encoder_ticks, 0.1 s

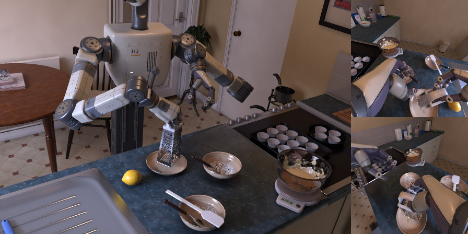R joints 58 25 -41 99 87 -82 30, 498 4 242, -49 42 -76, 73 68 -9, 12, tips 15 33 124, 21 61 125, 4 58 125, -13 61 122, -28 57 109. L joints 58 36 -43 140 38 -114 120, 479 112 277, 36 -53 -77, -76 -64 9, 42, tips 15 -19 124, 21 -75 125, 4 -76 125, -13 -76 122, -28 -78 110. Torso joints 782. Base. Camera 1665 -528 950, -79 37 -48, 38 92 8
2706,2337,1585,3175,3034,1114,2392,12,15,33,124,21,61,125,4,58,125,-13,61,122,-28,57,109,2710,2459,1564,3637,2483,754,3414,42,15,-19,124,21,-75,125,4,-76,125,-13,-76,122,-28,-78,110,782,0,0,2048

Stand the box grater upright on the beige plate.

2681,2335,1584,3162,3040,1126,2354,0,16,38,123,21,57,124,4,58,125,-13,60,121,-28,57,109,2710,2459,1564,3638,2483,753,3414,42,15,-18,124,21,-75,125,4,-76,125,-13,-76,122,-28,-78,110,782,0,0,2048
